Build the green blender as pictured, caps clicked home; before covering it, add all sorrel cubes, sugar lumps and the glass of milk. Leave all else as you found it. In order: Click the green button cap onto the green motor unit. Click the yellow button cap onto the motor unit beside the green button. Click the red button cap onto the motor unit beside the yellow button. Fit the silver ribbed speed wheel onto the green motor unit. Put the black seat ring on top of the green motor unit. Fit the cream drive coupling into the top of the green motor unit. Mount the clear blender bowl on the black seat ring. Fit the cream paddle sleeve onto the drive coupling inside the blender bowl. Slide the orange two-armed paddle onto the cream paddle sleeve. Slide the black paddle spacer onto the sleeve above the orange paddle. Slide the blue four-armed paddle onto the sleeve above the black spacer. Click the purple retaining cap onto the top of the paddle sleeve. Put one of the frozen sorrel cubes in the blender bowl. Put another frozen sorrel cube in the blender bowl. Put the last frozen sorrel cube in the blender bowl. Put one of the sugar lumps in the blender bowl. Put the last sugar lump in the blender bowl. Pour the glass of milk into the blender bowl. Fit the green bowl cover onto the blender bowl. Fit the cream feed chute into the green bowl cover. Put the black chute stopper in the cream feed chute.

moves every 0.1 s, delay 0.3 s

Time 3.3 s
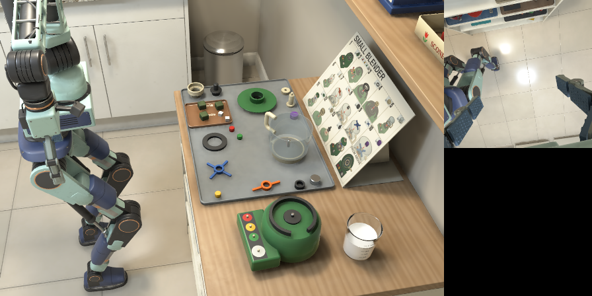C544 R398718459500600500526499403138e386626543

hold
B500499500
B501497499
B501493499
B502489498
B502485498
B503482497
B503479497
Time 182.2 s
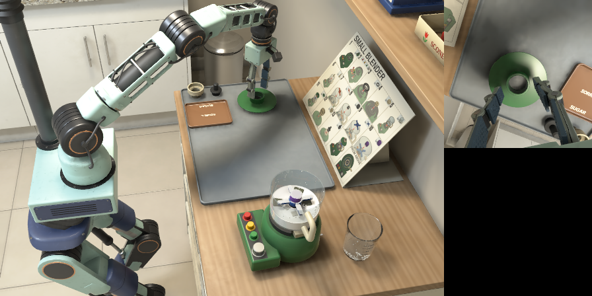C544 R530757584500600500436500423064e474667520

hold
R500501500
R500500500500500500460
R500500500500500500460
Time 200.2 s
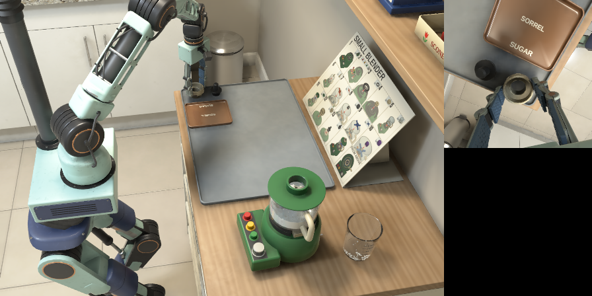C544 R476761593501600500436500423057e456648521

hold
hold
hold
hold
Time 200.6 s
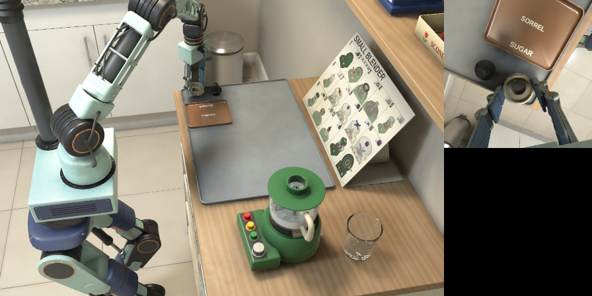C544 R476761593501600500436500423056e456648521

hold
hold
hold
hold
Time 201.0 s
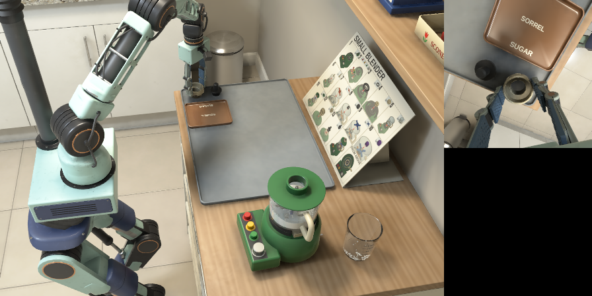C544 R476761593501600500436500423056e456648521

hold
R502493495
R506484487
R512477473
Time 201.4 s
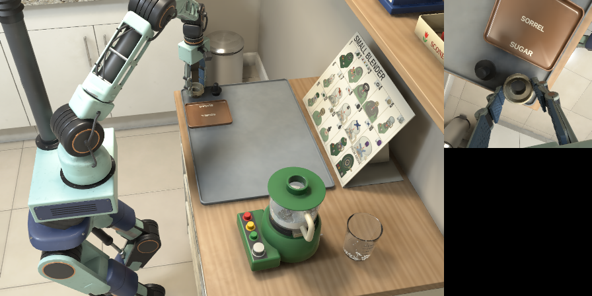C544 R476761593501600500436500423056e456648521

R517475461e496480465
R521473453
R522473451
R523473450
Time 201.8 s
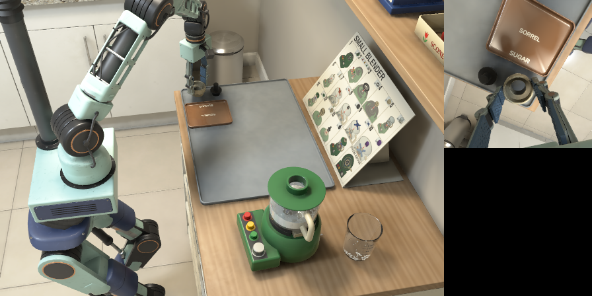C544 R480754585501600500436501423056e454641510

R523474449
R523474449
R523473449
R522474450
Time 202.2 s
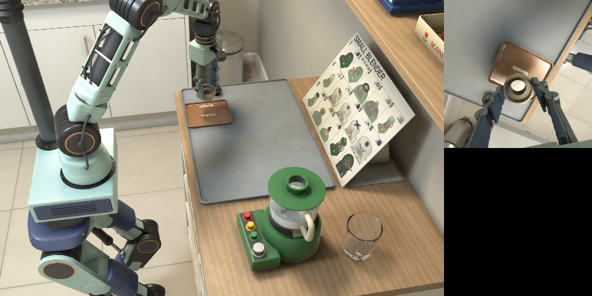C544 R490743563501600500436501423056e447633495

R522476450500500501500
R523477448
R525477447e490496483
R524478448e493497485
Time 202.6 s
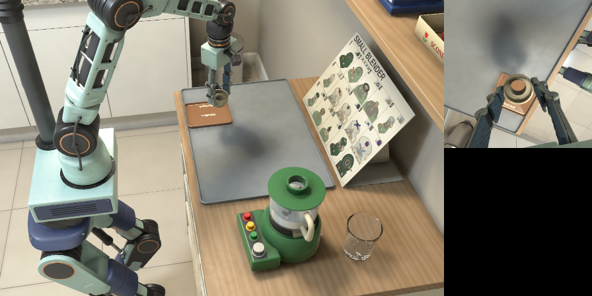C544 R499731541501600500436501423056e439627485

R524478447e494498487
R523480448
R524481446
R524482446
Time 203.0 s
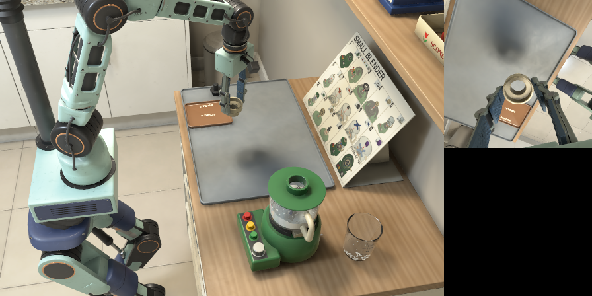C544 R509721518500600501436500423056e435626478

R524483446
R525484445
R524486447
R525486446
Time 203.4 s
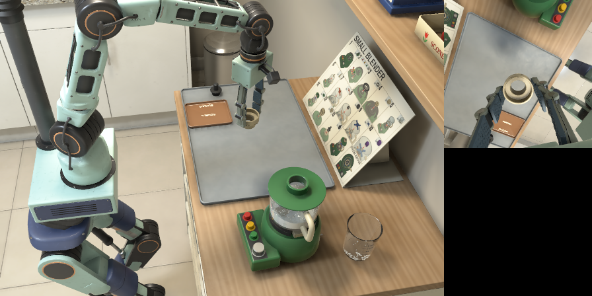C544 R520713494500600500436500423056e437627473

R525486445
R524486446e520513478
R524487447
R523488447
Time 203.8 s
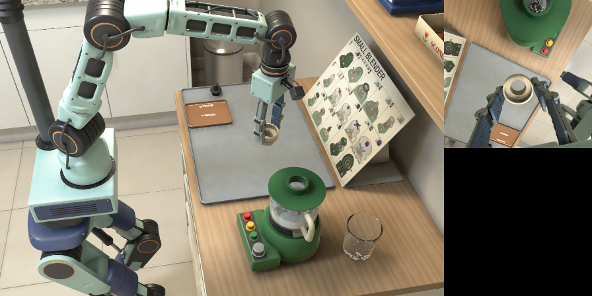C544 R530706470500600500436500423056e445631466

R521491452
R515499466
R510507480
R504508492499500499500
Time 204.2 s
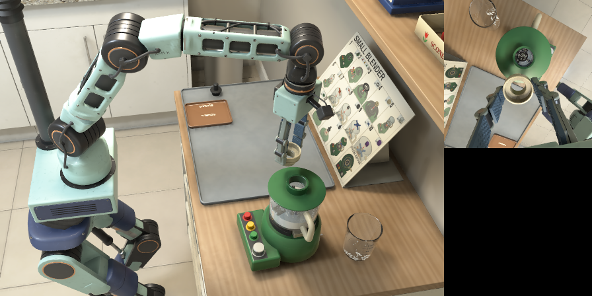C544 R540700447500600500436500423056e456639457

R501506498
hold
hold
hold
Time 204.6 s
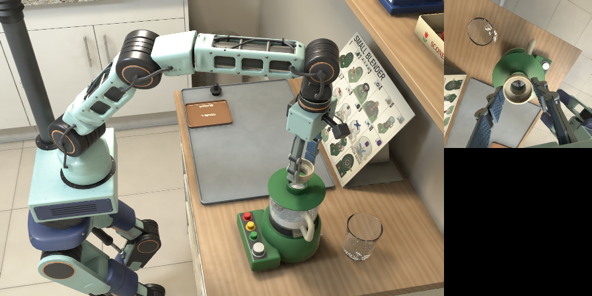C544 R544702439500600500436500423056e458642455

hold
hold
hold
R499504501
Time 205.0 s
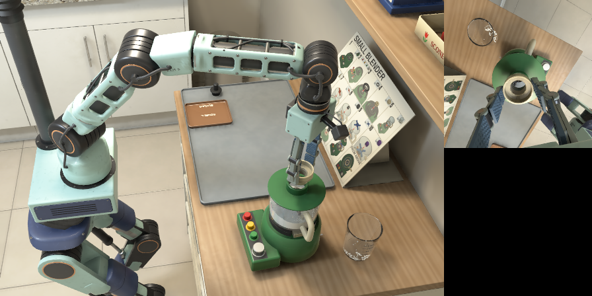C544 R544703439500600500436500423056e458641455

R497508502
R498508501500501500500
R499507500
R500507500
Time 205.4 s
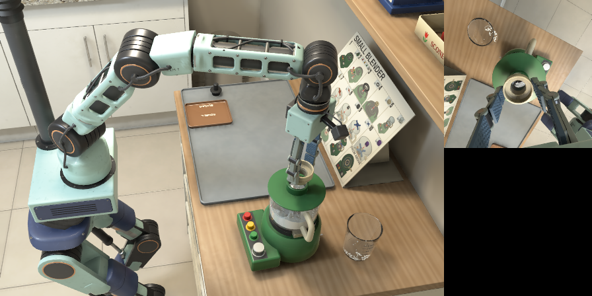C544 R544704440500600500436500423056e457641455

R500507500
hold
hold
hold
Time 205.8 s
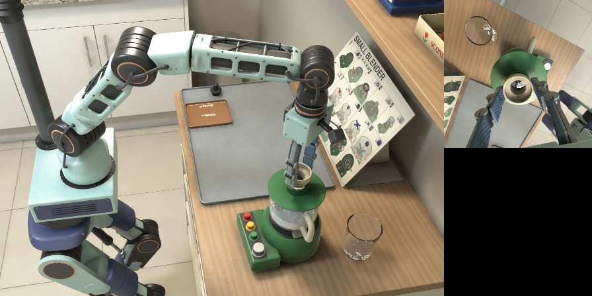C544 R543706440501600500436501423056e457640455

hold
hold
hold
R500505500
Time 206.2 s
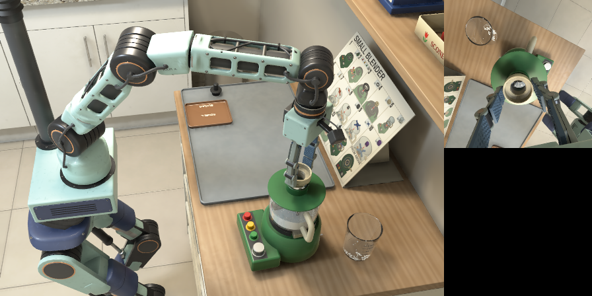C544 R543706440501600500436501423056e456640455

R500504500
hold
R499503500
R499503501
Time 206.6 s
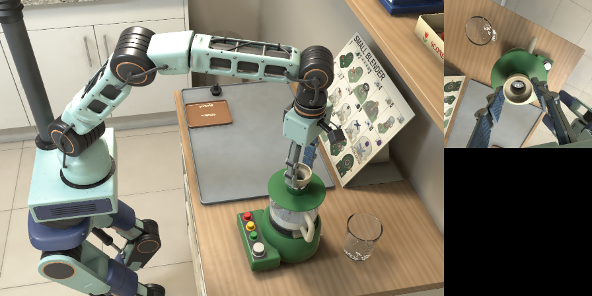C544 R543706440501600500436501423056e457640455

R500503501
R501503501
hold
R502503500
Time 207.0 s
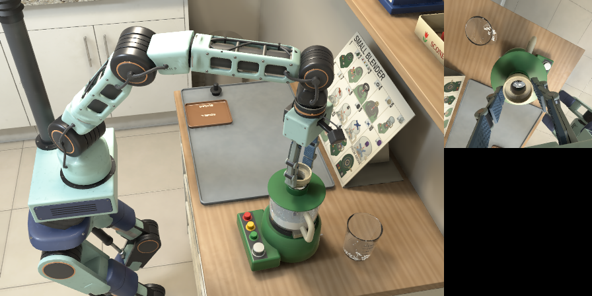C544 R543706440501600500436501424056e456640455

R502503499
R501503499
R500503499
R501502500
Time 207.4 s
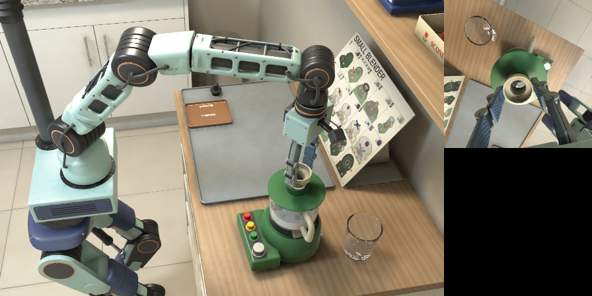C544 R543706440501600500436500423056e457641455

R501501500
R501502500
R500502500499500500500
R500503501
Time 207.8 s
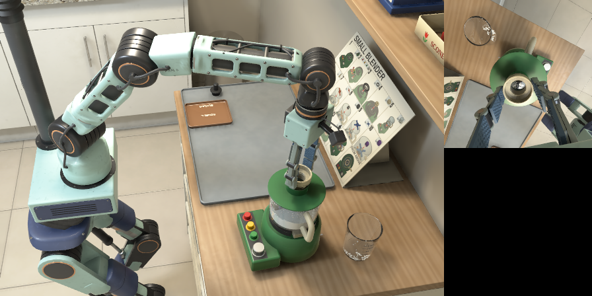C544 R543707439500600500436500423056e457641455

R500502500499500500500
R500503500499499501500
R500503500498499501500
R500503500
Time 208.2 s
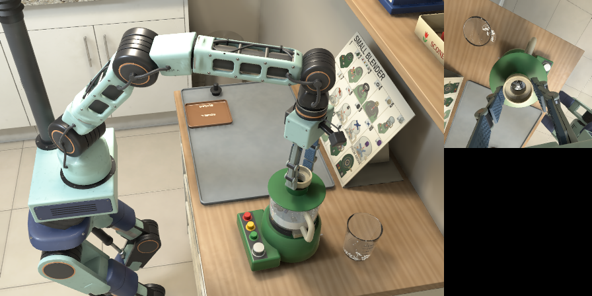C544 R543708440500600499436499423056e457641455

R500502500499500500500
R500503500
R500503500499500501500
R499503500498500501500
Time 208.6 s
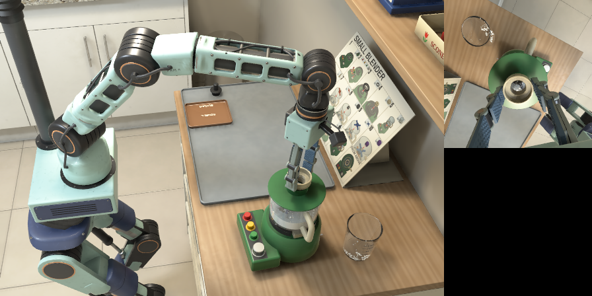C544 R544709439499600496436497423056e458641455

R500503499
R500503499
R500504499499500501500
R500505499
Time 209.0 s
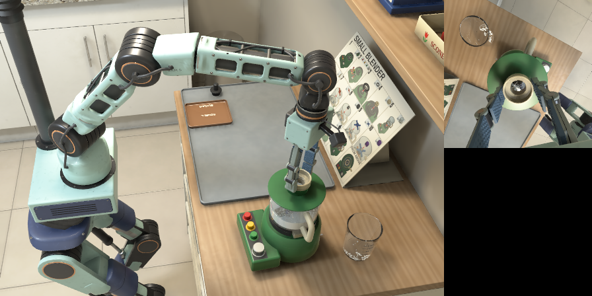C544 R543710440499600495436495423056e458641456

hold
R500504499499500501500
hold
R500503499
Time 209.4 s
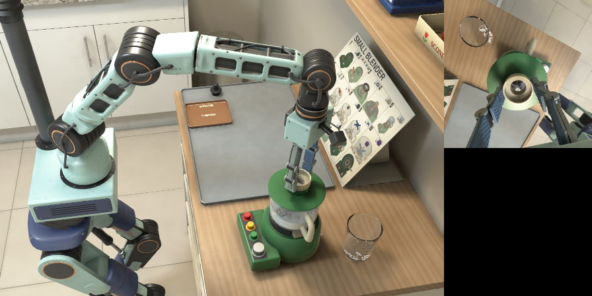C544 R543710440499600494436495423056e458641456

R501500500500500500500
hold
hold
hold
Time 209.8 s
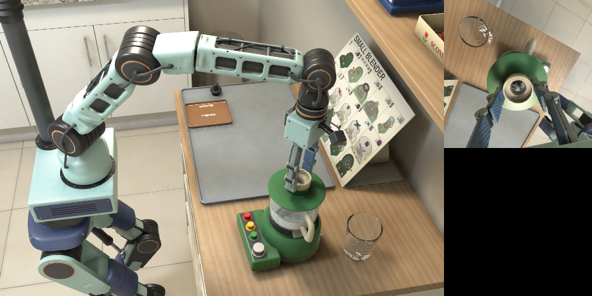C544 R543710440498600493436494423056e458641456

hold
hold
hold
hold
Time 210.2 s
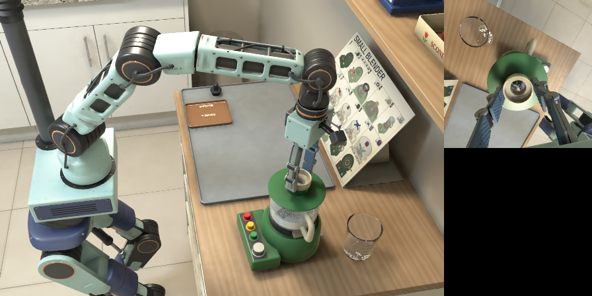C544 R544710440498600493436494423056e458641456

hold
hold
hold
hold
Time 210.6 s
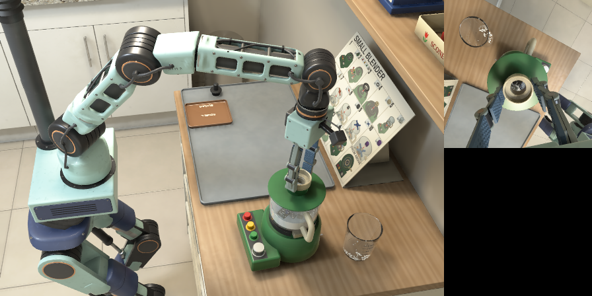C544 R544710440498600493436494423056e458641456

hold
hold
hold
hold
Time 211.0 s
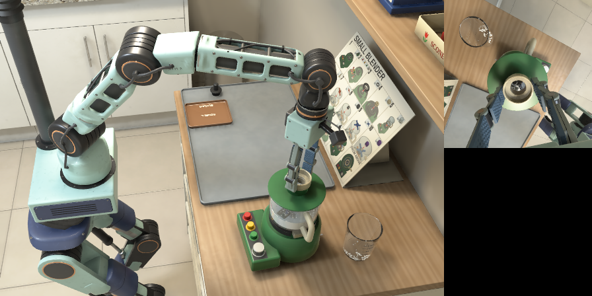C544 R544710440498600493436494423056e458641456

hold
hold
R500500500500500500510
hold
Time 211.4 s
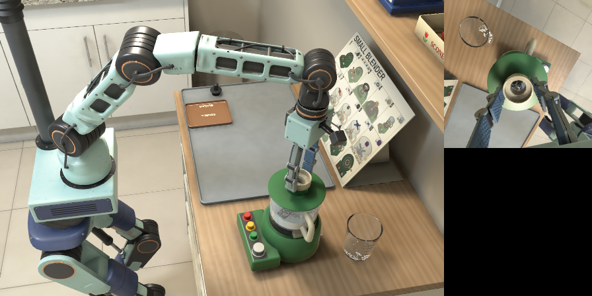C544 R544710440498600493436494423056e458641456

hold
hold
hold
R499494501
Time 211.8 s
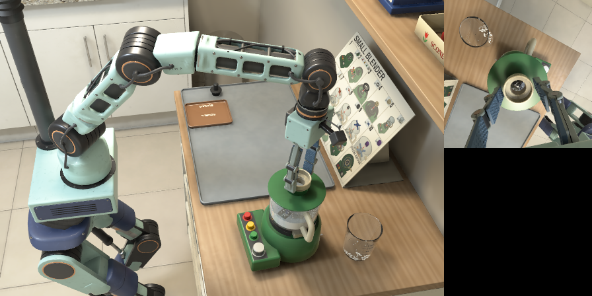C544 R544710440498600493436494423066e458641456

R499483503
R495479516
R489483535500499500500
R483493551
